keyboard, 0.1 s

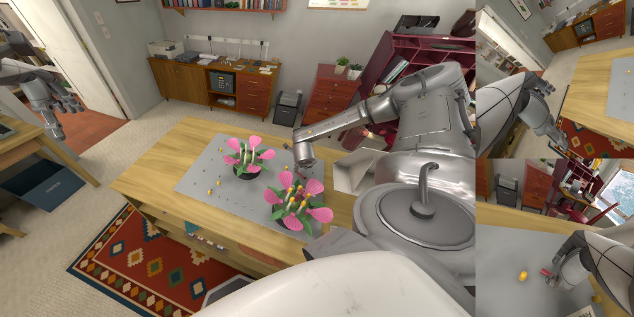R 320 636 528, -8 99 12, 83 0 56, 15, tips 15 28 134, 16 72 135, 7 47 81, -11 43 72. L -397 212 322, 0 100 0, 42 0 -91, 104, tips 9 10 133, 25 -112 135, 6 -113 135, -11 -113 131. Base. Head -25 47. Camera 695, 0 73 68, 100 0 0

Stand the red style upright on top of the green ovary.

R> f8 w1
